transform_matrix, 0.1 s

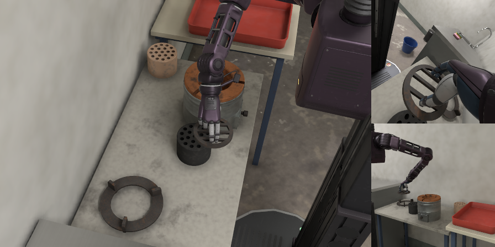R 319 -46 221, -5 1 -100, -24 97 2, 61, tips 13 3 105, 20 77 105, 6 77 105, -8 36 47, -18 35 43. Base. Camera 180 801 1243, 17 -63 -76, -96 -28 2
matrix: -0.969 -0.244 -0.048 0.319 -0.245 0.970 0.011 -0.046 0.044 0.022 -0.999 0.221; gripper: 0.061; thumb: 0.013 0.003 0.105; index: 0.020 0.077 0.105; middle: 0.006 0.077 0.105; ring: -0.008 0.036 0.047; little: -0.018 0.035 0.043
base: 0.000 0.000 0.000

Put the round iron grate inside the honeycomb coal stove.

matrix: -0.976 -0.211 -0.048 0.333 -0.212 0.977 0.014 -0.104 0.044 0.024 -0.999 0.231; gripper: 0.047; thumb: 0.017 0.051 0.093; index: 0.018 0.050 0.102; middle: 0.005 0.053 0.100; ring: -0.008 0.035 0.048; little: -0.018 0.035 0.042
